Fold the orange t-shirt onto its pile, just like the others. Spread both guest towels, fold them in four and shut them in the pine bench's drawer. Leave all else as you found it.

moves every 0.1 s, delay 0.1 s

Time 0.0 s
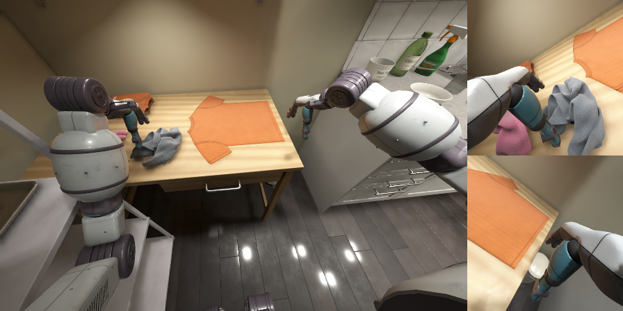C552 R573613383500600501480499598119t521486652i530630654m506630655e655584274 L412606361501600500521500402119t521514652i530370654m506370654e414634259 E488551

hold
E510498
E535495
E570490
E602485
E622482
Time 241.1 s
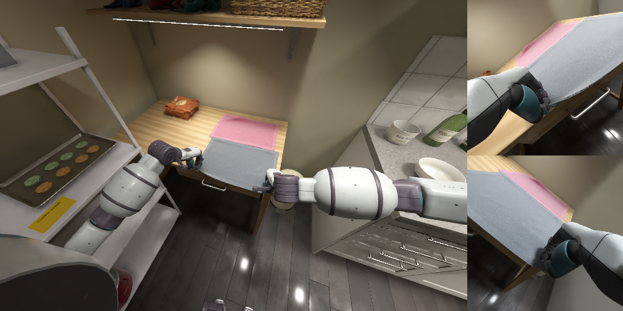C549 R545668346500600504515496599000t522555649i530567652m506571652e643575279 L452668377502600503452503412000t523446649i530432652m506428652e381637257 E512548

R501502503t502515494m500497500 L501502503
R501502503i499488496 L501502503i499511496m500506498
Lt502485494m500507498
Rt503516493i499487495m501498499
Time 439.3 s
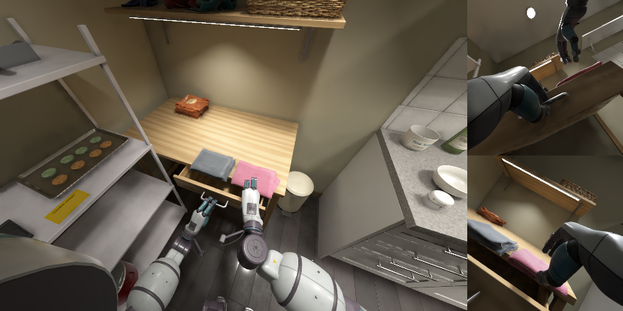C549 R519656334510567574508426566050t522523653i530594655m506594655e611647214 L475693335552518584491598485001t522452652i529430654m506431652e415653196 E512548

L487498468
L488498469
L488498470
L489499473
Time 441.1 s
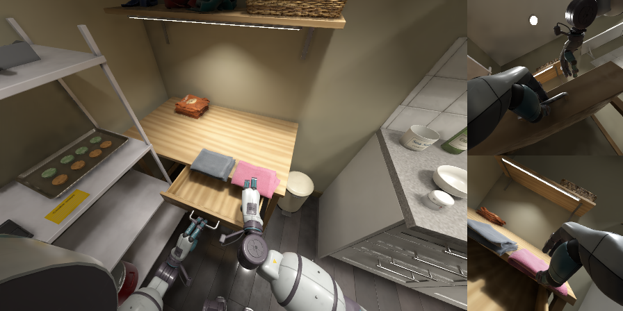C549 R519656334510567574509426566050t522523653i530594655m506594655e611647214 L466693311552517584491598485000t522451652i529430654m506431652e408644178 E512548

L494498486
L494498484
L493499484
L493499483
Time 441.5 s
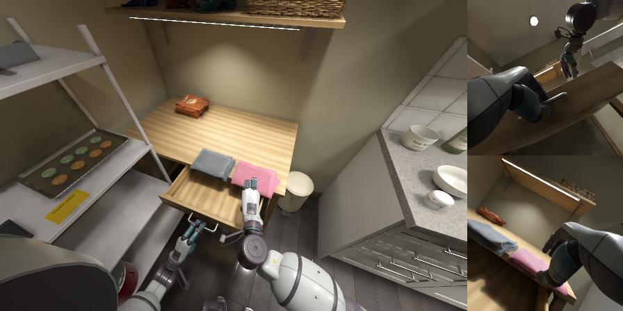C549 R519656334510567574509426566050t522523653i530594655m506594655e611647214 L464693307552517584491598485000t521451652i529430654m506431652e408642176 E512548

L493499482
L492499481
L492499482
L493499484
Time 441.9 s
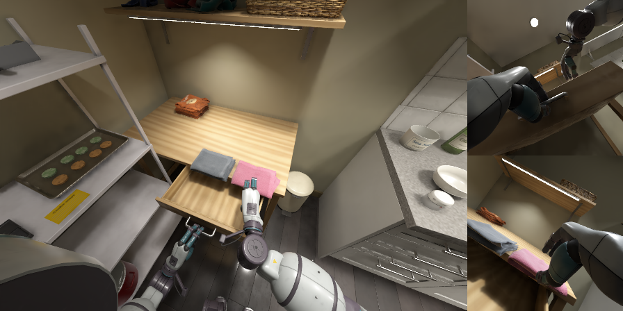C549 R519656334510567574509426566050t522523653i530594655m506594655e611647214 L462693302552517584491598485000t522451652i529430654m506431652e407640172 E512548

L494499486
L495499487
L495499489
hold
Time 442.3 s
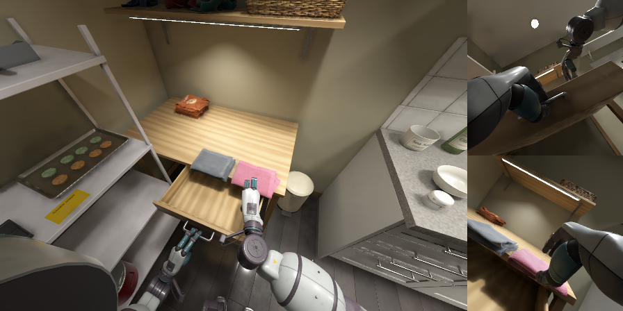C549 R519656334510567574509426566050t522523653i530594655m506594655e611647214 L461693298552517584491598485000t522451652i529430654m506431652e406638170 E512548

L497499494
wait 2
Lt501489496i500508497m500502499
Lt500501500i500501500m500501500
Li500499500m500499500
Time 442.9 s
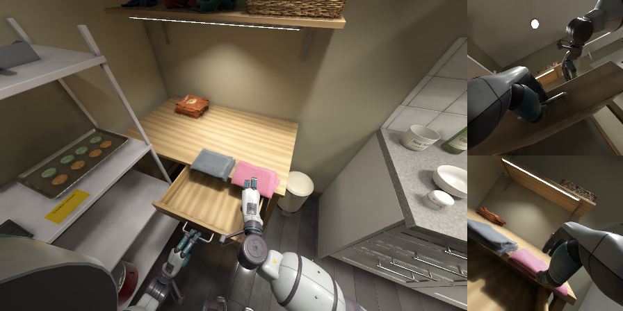C549 R519656334510567574509426566050t522523653i530594655m506594655e611647214 L460693297552517584491599485001t522452652i529429654m506431652e406637169 E512548

hold
Lt500499499i500500499m500499499
Lt500499499i500500499
Lt500501499i500499499m500498499
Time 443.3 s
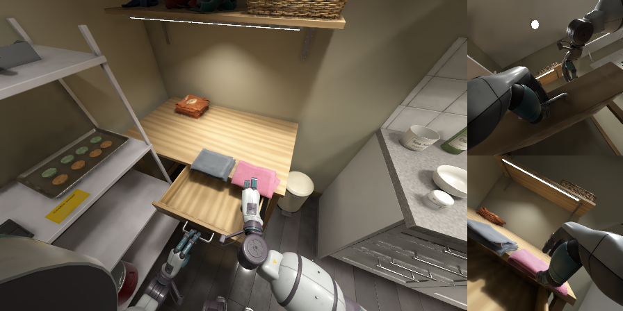C549 R519656334510567574508426566050t522523653i530594655m506594655e611647215 L460693297552517584491599485007t521455652i529426654m506428652e405637169 E512548

Lt500502500i500498500m500497500
Lm500498500
Li500499500
Lt500505500i500496500m500496501
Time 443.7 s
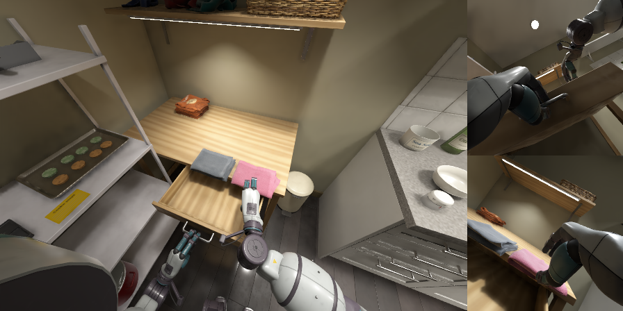C549 R519656334510567574508426566050t522523653i530594655m506594655e611647215 L460693297552517584491599485011t521457652i529424654m506426652e405637169 E512548

Lt500506501m500495502
Lt500506501
Lt500504501i500498501m500497501
Lt500505501i500496501m500496501
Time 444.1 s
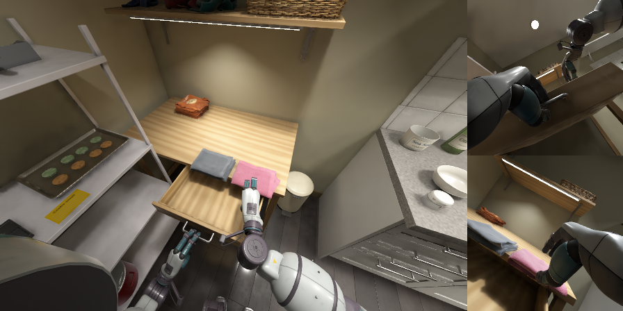C549 R519656334510567574508426566050t522523653i530594655m506594655e611647215 L460693297552517584491599485021t521462653i530421654m506421654e405637169 E512548

hold
Lm500497500
Lt500502500
Lm500499500
hold
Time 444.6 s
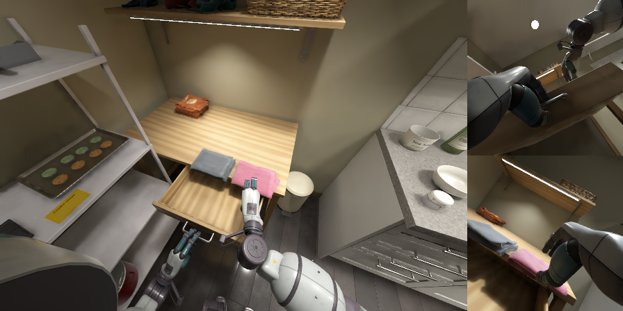C549 R519656334510567574508426566050t522523653i530594655m506594655e611647215 L460693297552517584491599485030t521467653i530417655m506417654e405637169 E512548

Lt501502500i500498500m500498501
Lt501503500i500497500m500497500
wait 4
L499500498t500501500i500499500m500499500
L497499494
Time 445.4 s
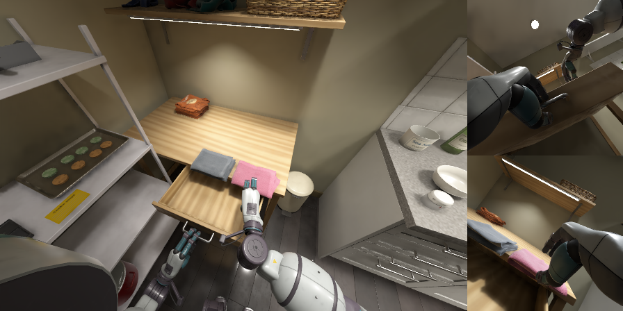C549 R519656334510567574508426566050t522523653i530594655m506594655e611647215 L460693297552517584491599485036t522470653i530414655m506414654e405637169 E512548

L494499490t500502500i500498500m500498500e501494491
L492498486
L491497485t500502500i500498500m500498500
L492497487
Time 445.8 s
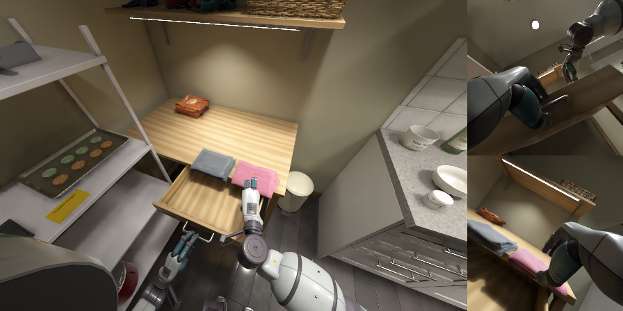C549 R519656334510567574508426566050t522523653i530594655m506594655e611647215 L458693293552517584491599485039t521472653i530412655m506412654e405635167 E512548

L494495492500501500500t500502500
L496492498500503500500i500499500
L497489501500505500500t500502500i500499500m500499500
L497486503500506500500t500501500
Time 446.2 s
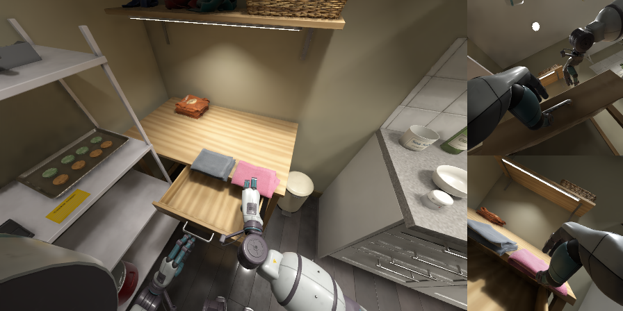C549 R519656334510567574508426566050t522523653i530594655m506594655e611647215 L455691290553517583491598485042t521473653i530411655m506411654e402632164 E512548

L498482503500506500500t500501500i500498500m500498500
L498479503500506500500t500501500
L499476503500506500500t500502500
L498476504500506500500
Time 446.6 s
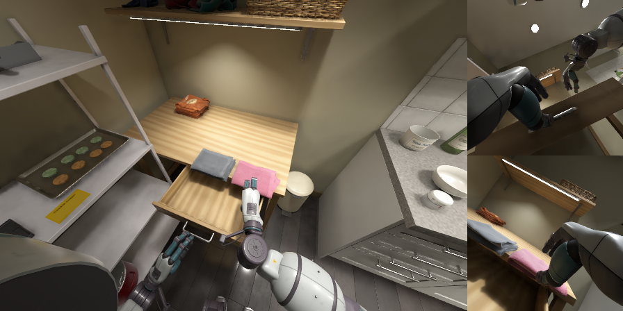C549 R519656334510567574508426566050t522523653i530594655m506594655e611647215 L455684290560518578489598486045t521475653i530409655m506409654e395629166 E512548

L498476504500506500500i500499500m500499500
L498477505501506500500
L499479505501506499500t500501500i500499500m500498500
L499482505500505499500m500499500
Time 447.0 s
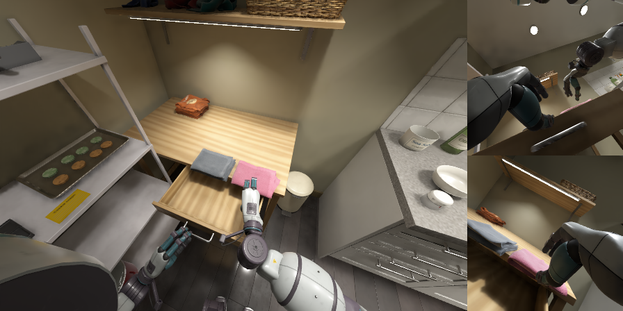C549 R519656334510567574508426566050t522523653i530594655m506594655e611647215 L454674292566518573488598487048t521476653i530408655m506408655e386624167 E512548

L498486507499503501500
L499487509497500502500
L500488512496497503500
L501488516496496504500
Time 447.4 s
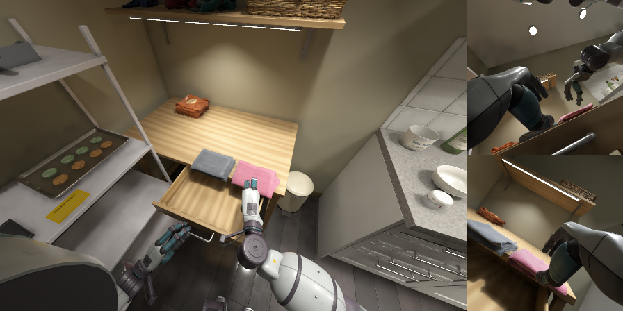C549 R519656334510567574508426566050t522523653i530594655m506594655e611647215 L454668295569520570486598486049t521477653i530407655m506407655e381621169 E512548

L501489521496495504500t500501500i500499500
L502490525495495504500
L502490528495495504500
L503490531495496504500
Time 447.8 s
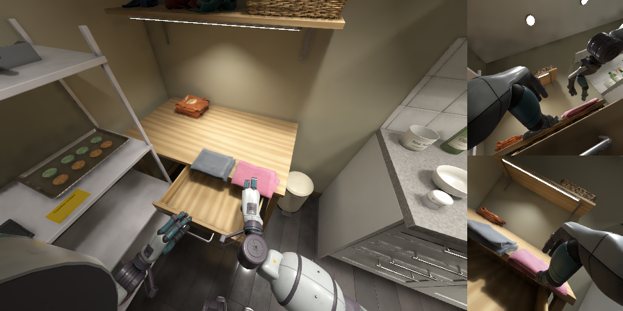C549 R519656334510567574508426566050t522523653i530594655m506594655e611647215 L454664303563528572482596478050t521477653i530407655m506407655e380620169 E512548

L503491532495496504500m500499500
L504492533495495504500
L504492533496495505500
L505494533496495505500
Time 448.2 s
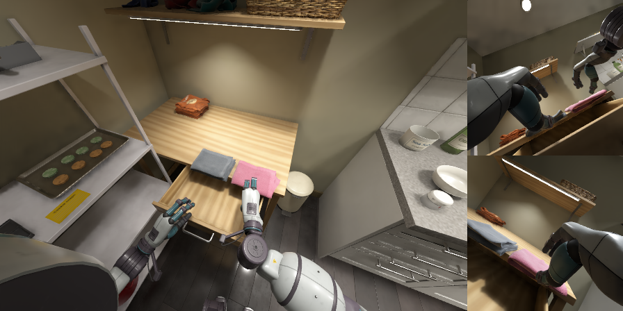C549 R519656334510567574508426566050t522523653i530594655m506594655e611647215 L455661316558537573478593470050t521477653i530406655m506406655e379623174 E512548

L505495533495496504500
L505497531495495504500
L505497530495495504500t501501500
L506498528496495503500
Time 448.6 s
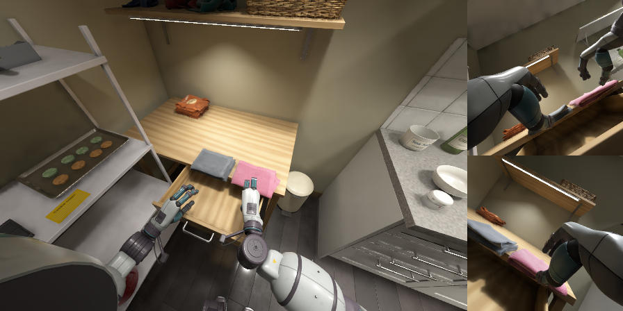C549 R519656334510567574508426566050t522523653i530594655m506594655e611647215 L457659329551545573475589463051t521477653i530406655m506406655e379627181 E512548

L506499527496495503500
L506501526495495503500
L506500527495495503500
L506501527495495502500
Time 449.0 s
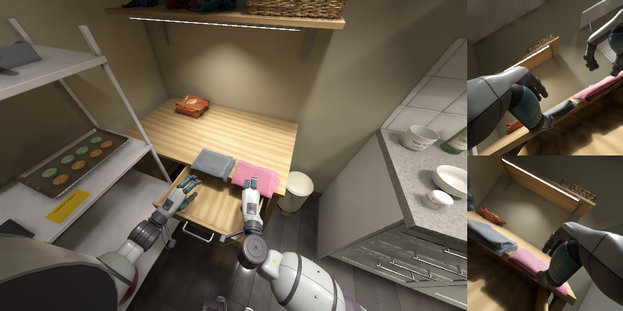C549 R519656334510567574508426566050t522523653i530594655m506594655e611647215 L459659339545551574474586457051t522478653i530406655m506406655e381633189 E512548

L506502527496494502500
L506502527496494503500
L507502527496495503500
L507503527496495503500
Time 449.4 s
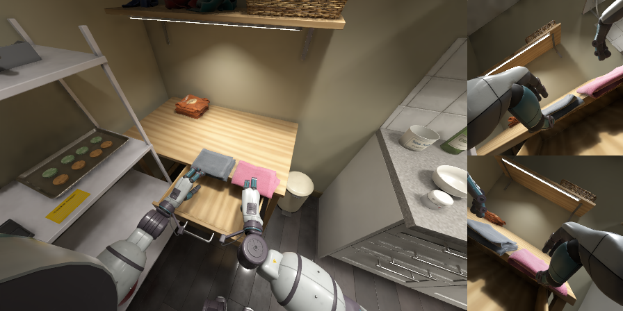C549 R519656334510567574508426566050t522523653i530594655m506594655e611647215 L461660351537558573475582448051t522478653i530406655m506406655e386639196 E512548

L507505527495495502500
L508505527495495502500
L506504522496496502500
L503503511
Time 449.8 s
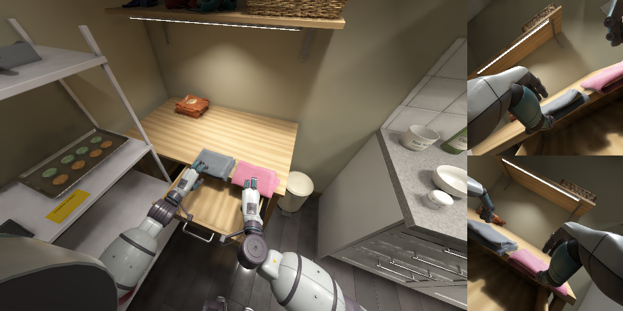C549 R519656334510567574508426566050t522523653i530594655m506594655e611647215 L464662362530563571476577441051t522478653i530406655m506406655e391645206 E512548

hold
hold
hold
R504507505501501500500t500499500 L501502500501500500500i500499500
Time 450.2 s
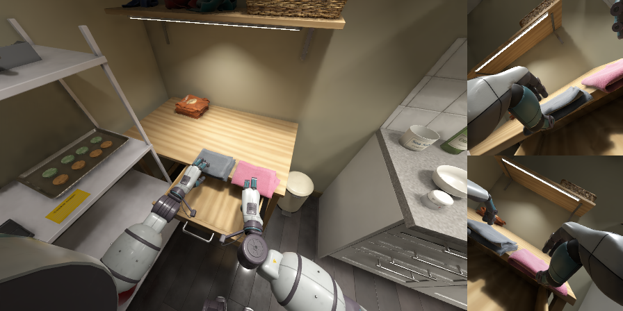C549 R519656334510567574508426566050t522523653i530594655m506594655e611647215 L464663365528565571476576439051t522478653i530406655m506406655e393647208 E512548

R508515510i500501500m500501500 L501505501
R509519512501501500500 L502507501501500500500
R509516511502501500500t500498500 L501506501t500501500m500499500
R507514511502502500500i500501500m500501500e500500505 L501507501501500500500
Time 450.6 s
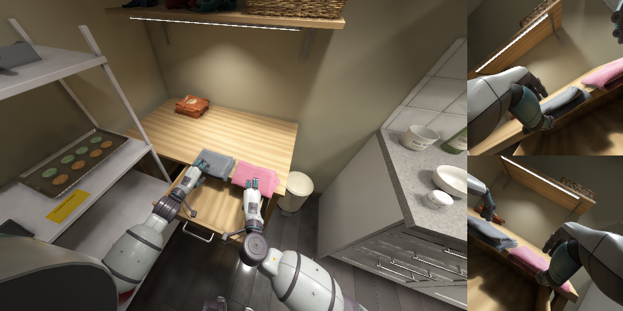C549 R522661337510566574509425565051t521522653i530594655m506594655e611647215 L465664365528564571476577440052t522478653i530406655m506406655e395647208 E512548

R506513510t500498500i500501500m500501500 L501506502501500499500i500499500m500499500
R505511510501501500500i500501500m500501500 L502506503501500499500t500501500
R505510510501501499500 L502505503
R503508509 L502506504501500500500
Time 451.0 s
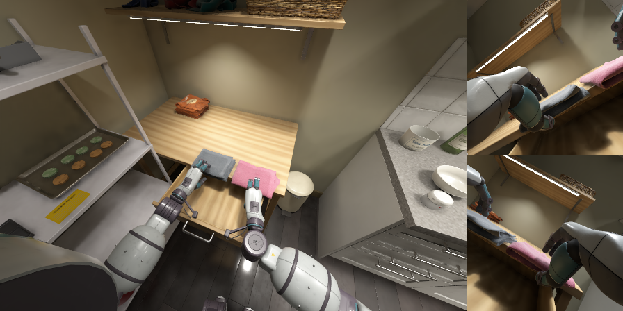C549 R524666341512564576510424564054t521521653i530595655m506595655e611647217 L465666366529563572477578441053t522479653i530405655m506405655e397648208 E512548

R502507509501501500500t500499500i500501500m500501500 L502506505t500501500m500499500
R501506509501500500500 L503506507501500500500
R501506509501500500500i500501500 L503506508
R501504508501500500500 L503505509
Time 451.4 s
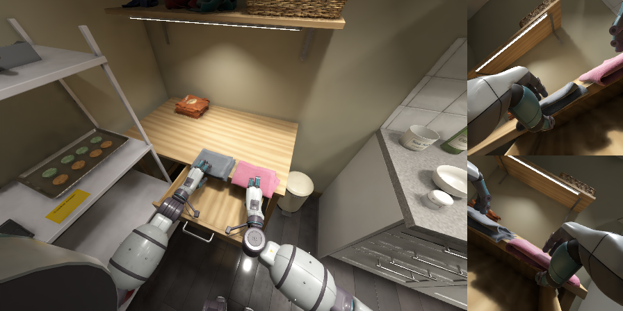C549 R525669345513563576511423562056t521520653i530596655m506596655e609647218 L466669368529562573477578442055t521480653i530405655m506404655e399650210 E512548

R501504507 L503503508
R501502507 L503502507
R501502507498500500500t500501500 L503502507499500500500t500499500i500501500m500501500
R502500507t500504500i500497500m500498500 L503501507498500500500
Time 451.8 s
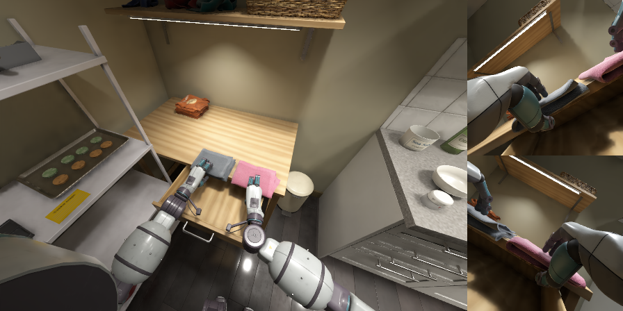C549 R526670348513563577510422562056t521520653i530596655m506596655e608648220 L468670371529562573477578442055t521480653i530405655m506404655e400651213 E512548

R502500507497500501500t500501500i500499500 L503500507498500501500t500498500m500502500
R501500507497500501500t500502500i500498500m500499500e503498508 L503500507497500501500t500496500i500503500
R501499507t500506500i500496500m500498500 L502500506498500501500t500493499i500506499m500502499
Rt500502500i500497500m500497500 Lt501487498i500509498m500504499
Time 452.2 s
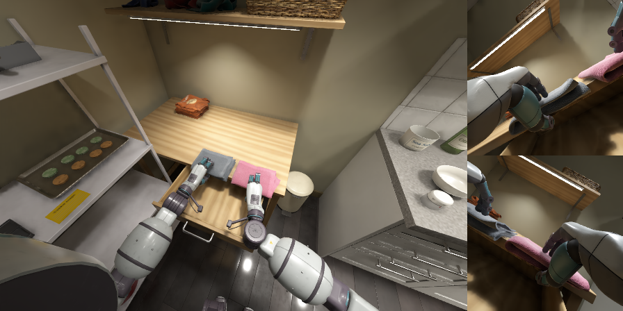C549 R526671351513565575511424565053t521522653i530595655m506595655e608647222 L469671374528564571476577440052t521478653i530406655m506406655e400651217 E512548

R500500500501500500500t500506499i500496499 L500499500501500500500t501483497i500512498m500506499
R499499497t501514498i500490499m500494499 L499498498502500499500t501483497i500512498m500507499
R500499497502500499500t502523495i500485497m500491498 L499498497502500499500t501483497i500512498m500507499
R500499498502500499500t502524494i500484496m500490497 L499499498502500499500i500509498m500507499
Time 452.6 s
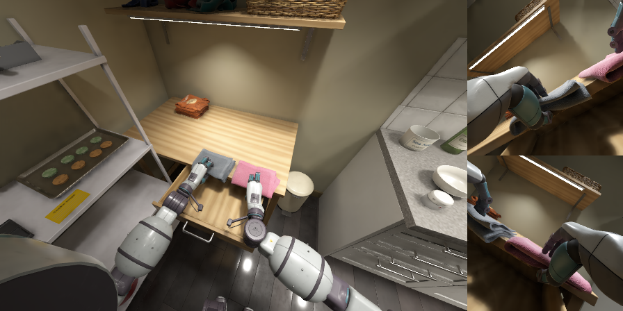C549 R526670352513565575511424564040t522529652i530589654m506591654e608647223 L469670374528564571476577440030t522465651i530417653m506412653e400651217 E512548

R500500498502500500500t501517495i500487497m500491498 L500499499502500499500
R499500498502500500500t500507499i500492499 L500500499502500499500t500496499i500505499m500504500
R500500498502500500500t500499501i500496500m500497501 L499500499502500499500t500501501i500502501m500502501
R500499498502500499500t500499501i500495499m500497500 L499499499502500499500t499505502i500499501m500500501
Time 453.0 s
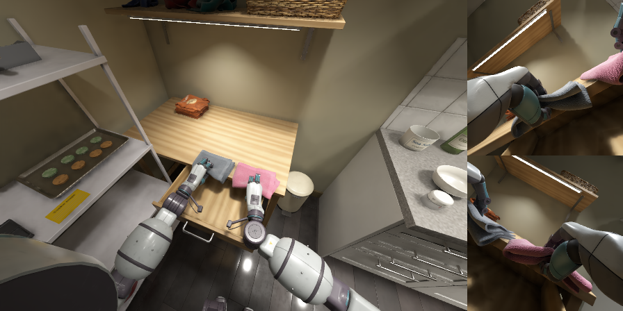C549 R526669351513563577511422562013t523547649i530579653m506582652e608647222 L469670374529562573477579442017t523457650i530422653m506418653e401651215 E512548

R500498498502500499500t500502500i500494499m500496500 L500498499502500500500t499504502i500500501m500501501
R499498498503500500500t500505499i500493498m500495499 L500498498502500500500t499500500i500502500m500502500
R500498498503500500500t500507498i499492498m500495499 L499498498503500499500t500497500i500504500m500503500
R500497498t500508498i499492498m500495499 L499497498t500495499i500504499m500503499
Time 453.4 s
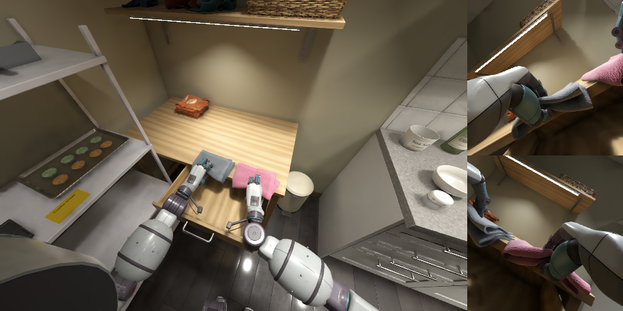C549 R526669350513560579510420559013t523545650i530577653m506579653e608647221 L468669373529560575478580445021t522462653i530422654m506418654e402652214 E512548

R500497499502500499500t500509498i500491498 L499497499502500499500t500494499i500505499m500503499
R500497499503500499500t501510498i500490498m500495499 L500497499502500499500t500493498m500504499
R500498499t501511497i500489497m501495498 L499498499503500499500i500505498
R500498499t501512496i500487496m501493498 Lt500493498i500506498
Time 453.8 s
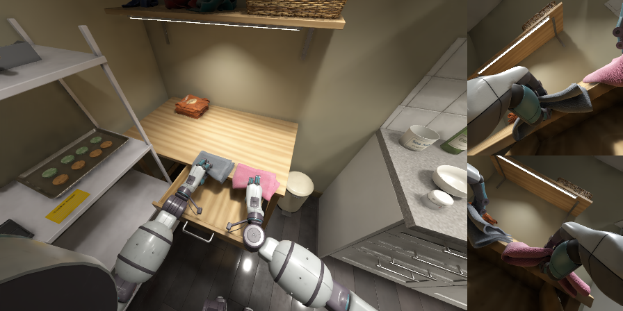C549 R526668350514558580509418557010t523547650i530577654m506578654e608647221 L468668373530557576479582447016t522459652i530424654m506421654e403652212 E512548

Rt501514496 Lt500493498m500503499
Rt501514495i499486495m500493498 Lt500492498i499506498
Rt501516494i499485495m500492497 Lt500491498i499507498
Rt501517494i499484495 Lt501490497i499508498m501504499
R500499500m500492497 L501499500t501490497i500509498
Rt501519493i500483494m500491497 L500498500t501489497m500505499
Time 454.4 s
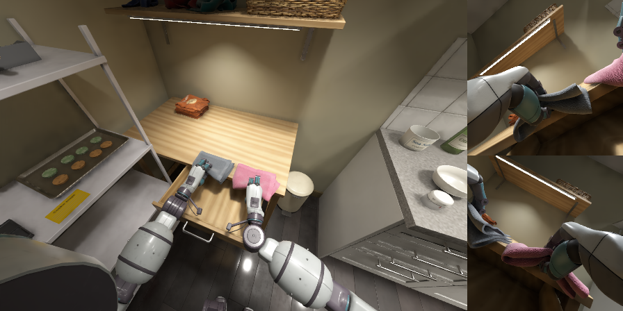C549 R526667349514557581509418556008t523547651i529576654m506576654e608647220 L468667372530555578479583449012t522456652i529425654m505422654e404652212 E512548

R500499500i500482494 L500498500t501487496i500510497
R500499500t502520493 Lt501486495i500511496m500505498
Rm501491496 Lt501485495i500512496m500506498
Rt502521492m501490496 Lt501484495
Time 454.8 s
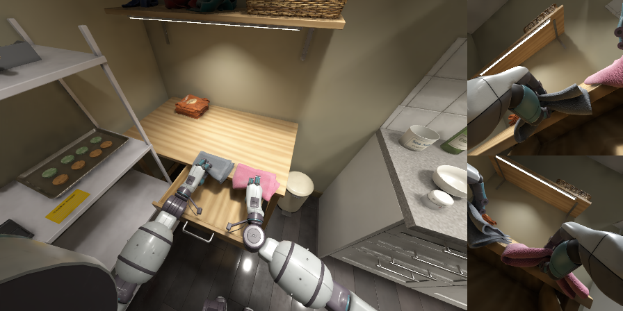C549 R526667349514557581509418556008t523547651i530575655m505576654e608647220 L468667372530555578479583449011t522456652i530426654m506424654e404652212 E512548

Ri499482493 Lt501483495i499513496
Lt501482494m501506498
R500500500501500500500 Lt502481493i499515495m501507497
Lt502480492
Rt502521492 Lt502479492i500516494m500508497
Lt502478492
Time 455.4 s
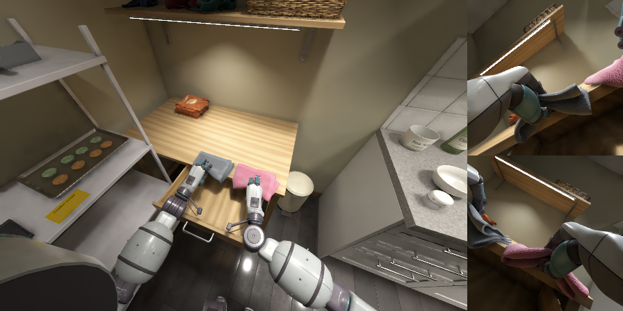C549 R526667349514556582509417555008t523547651i529575655m506575654e608647220 L468667372530555578479583449010t522455652i529426654m506425654e404652212 E512548

Lt502477492i500517494
Lt502477491m501508497
L500500499i499518493
L499500498t502476491
L498501497
L496501496
L494501494m500509497
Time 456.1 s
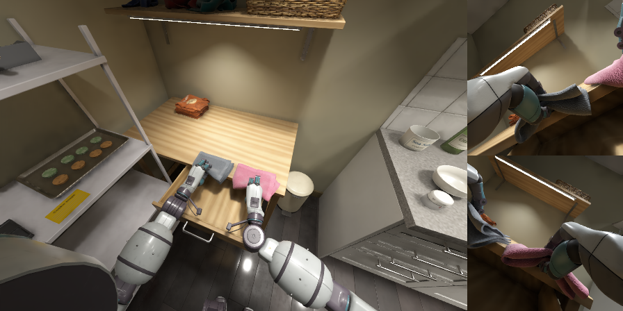C549 R526667349514556582509417555008t523547651i529575655m506575654e608647220 L468667372530555578479583449009t522455652i529426654m506425654e404652211 E512548

L493501492
L492502491
L491502490
L490503489
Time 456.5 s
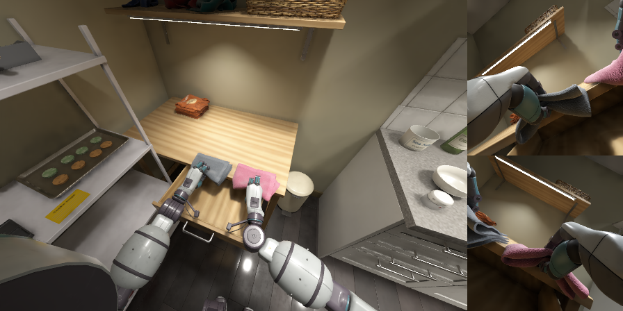C549 R526667349514556582509417555008t523547651i529575655m506575654e608647220 L465667369531555578479583449009t522455652i529426654m506426654e402651208 E512548

L489503488
L489502489
L490502489499500500500
L491502490
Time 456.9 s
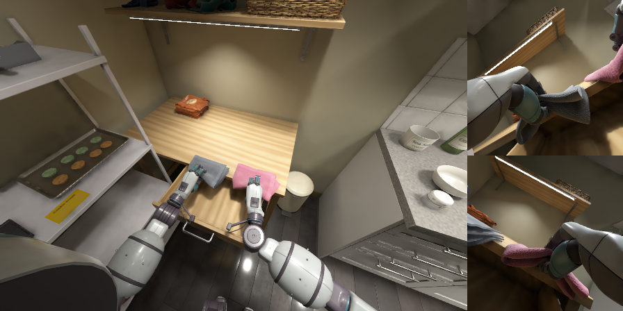C549 R526667349514556582509417555008t523547651i529575655m506575654e608647220 L461668365530555578479583449009t522455652i529426654m506426654e400649203 E512548

L491502491
L492502491
L494501493
L496501495
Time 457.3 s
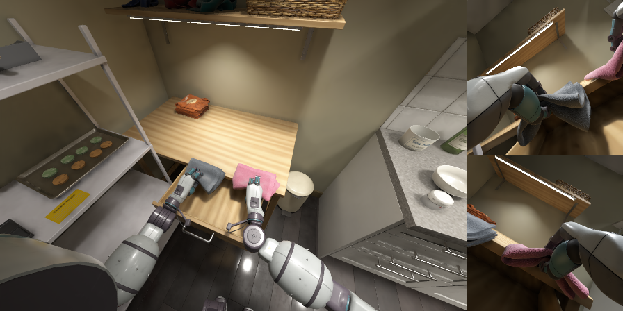C549 R526667349514556582509417555008t523547651i529575655m506575654e608647220 L457669360530556577479583448009t522455652i529426654m506426654e397646200 E512548

L497501497
L498501498
hold
hold
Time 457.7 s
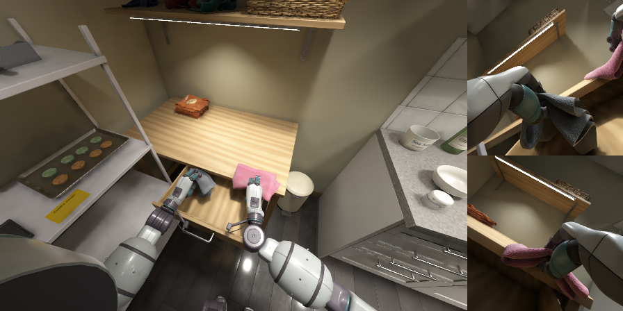C549 R526667349514556582509417555008t523547651i529575655m506575654e608647220 L456670359530556577479583448009t522455652i529426654m506426654e396646198 E512548

hold
hold
hold
hold
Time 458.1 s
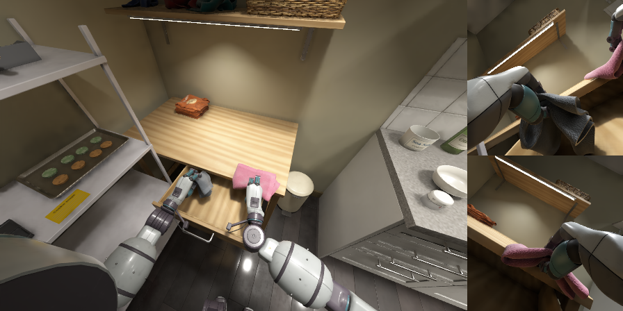C549 R526667349514556582509417555008t523547651i529575655m506575654e608647220 L456670359530556577479583448009t522455652i529426654m506426654e396646198 E512548

hold
hold
hold
hold
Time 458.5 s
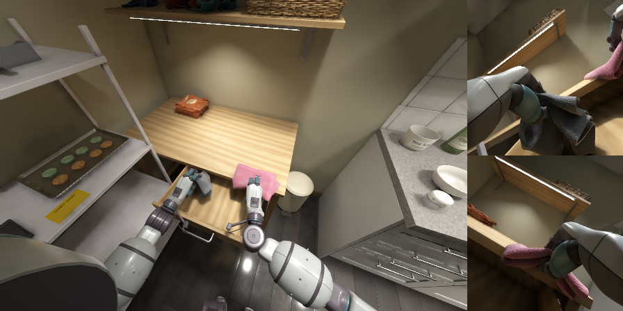C549 R526667349514556582509417555008t523547651i529575655m506575654e608647220 L456670359530556577479583448009t522455652i529426654m506426654e396646198 E512548

hold
hold
hold
hold
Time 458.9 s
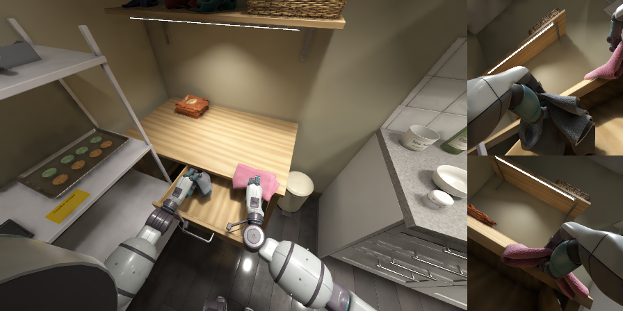C549 R526667349514556582509417555008t523547651i529575655m506575654e608647220 L456670359530556577479583448009t522455652i529426654m506426654e396646198 E512548

hold
hold
hold
hold
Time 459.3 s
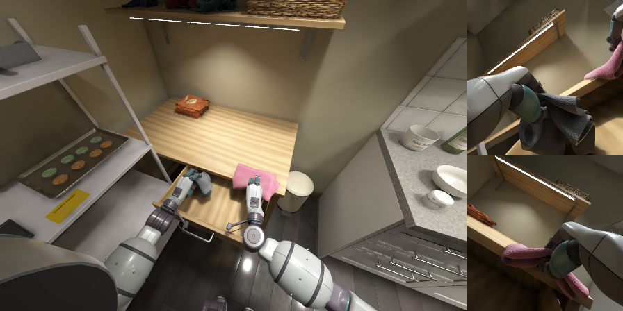C549 R526667349514556582509417555008t523547651i529575655m506575654e608647220 L456670359530556577479583448009t522455652i529426654m506426654e396646198 E512548

hold
hold
hold
hold
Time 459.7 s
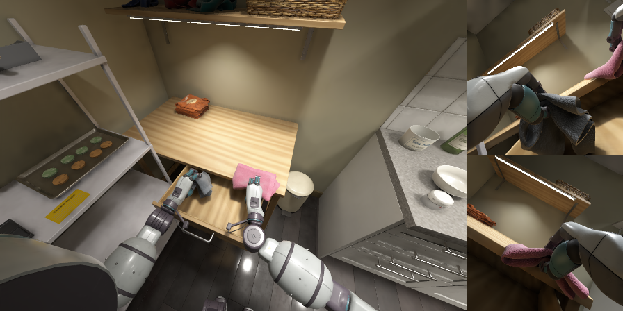C549 R526667349514556582509417555008t523547651i529575655m506575654e608647220 L456670359530556577479583448009t522455652i529426654m506426654e396646198 E512548

hold
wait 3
L506496505
L512493509501500500500
R500500500 L515493511
